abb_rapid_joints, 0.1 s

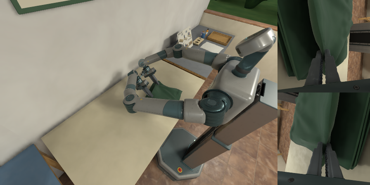R joints 80 11 -108 59 -60 106 -56, 537 -115 88, -72 -14 -68, 66 17 -73, 8. L joints 68 21 -84 75 114 -99 -19, 491 58 89, -71 -19 -68, -65 -18 74, 7. Torso joints 759. Base. Camera 159 719 955, 39 -54 -75, -77 -63 5
T_ROB_R: MoveAbsJ [80.5,11.4,-108.5,59.4,-60.0,105.8,-56.2], vmax, fine, tool0;
T_ROB_R: g_MoveTo 7.8;
T_ROB_L: MoveAbsJ [67.6,20.8,-83.9,75.4,114.4,-99.4,-19.3], vmax, fine, tool0;
T_ROB_L: g_MoveTo 6.8;
Set_torso [759.3];
Set_base [0.0,0.0,0.0];

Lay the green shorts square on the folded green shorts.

T_ROB_R: MoveAbsJ [78.5,6.7,-109.6,48.2,-60.4,109.3,-61.9], vmax, fine, tool0;
T_ROB_R: g_MoveTo 6.2;
T_ROB_L: MoveAbsJ [66.9,18.7,-84.0,68.1,114.5,-101.7,-24.2], vmax, fine, tool0;
T_ROB_L: g_MoveTo 6.0;
Set_base [0.0,-0.1,0.0];
